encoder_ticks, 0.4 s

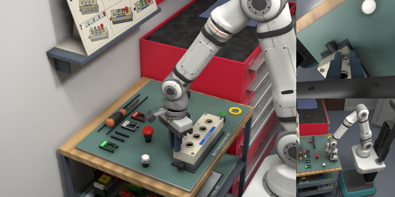R joints -4 15 134 -1 31 120, 422 26 889, 1 -1 -100, 90 -43 1, 14. Torso joints 462. Base. Camera -116 1024 1799, 45 -71 -54, -85 -52 -3
1998,2213,3576,2037,2398,3419,14,462,0,0,2048

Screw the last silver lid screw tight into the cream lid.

1998,2206,3587,2041,2392,2780,14,462,0,0,2048
